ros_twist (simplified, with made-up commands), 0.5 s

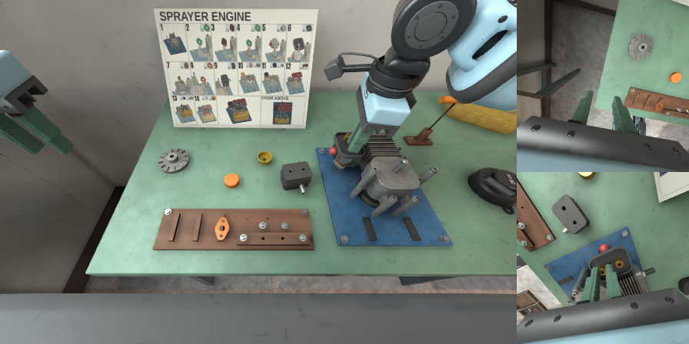R 487 -198 114, 0 0 -100, 98 -20 0, 12. L 412 319 188, 0 0 -100, 0 -100 0, 36. Base. Head 0 54. Camera 211 -1 397, 58 0 -81, 0 -100 0

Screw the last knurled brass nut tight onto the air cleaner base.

right_twist: {linear: {x: -0.001, y: 0.000, z: 0.000}, angular: {x: 0.00, y: 0.00, z: -1.93}}
right_gripper: {position: 0.000}
left_twist: {linear: {x: 0.000, y: 0.000, z: 0.000}, angular: {x: 0.00, y: 0.00, z: 0.00}}
left_gripper: {position: 0.036}
cmd_vel: {linear: {x: 0.000, y: 0.000}, angular: {z: 0.000}}
head: {pan: 0.00, tilt: 0.00}
